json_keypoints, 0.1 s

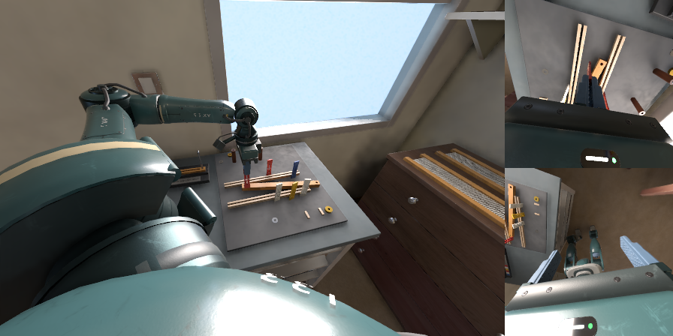R 390 -145 473, 0 0 -100, 0 -100 0, 110. L 365 390 149, 0 0 -100, 48 88 0, 3. Base. Head 47 42. Camera 86 61 548, 51 54 -67, 73 -68 0
{"right": {"points": [390.3, -145.5, 592.5, 390.3, -80.4, 472.6, 390.3, -210.4, 472.5]}, "left": {"points": [365.9, 389.6, 268.6, 371.1, 400.0, 148.6, 359.8, 379.6, 148.6]}, "base": [0.0, 0.0, 0.000], "head": [0.821, 0.734]}

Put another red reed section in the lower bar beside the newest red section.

{"right": {"points": [390.4, -145.5, 592.5, 390.4, -80.5, 472.5, 390.3, -210.5, 472.5]}, "left": {"points": [338.0, 437.2, 269.6, 342.5, 446.5, 149.7, 332.6, 428.8, 149.6]}, "base": [0.0, -0.1, 0.000]}
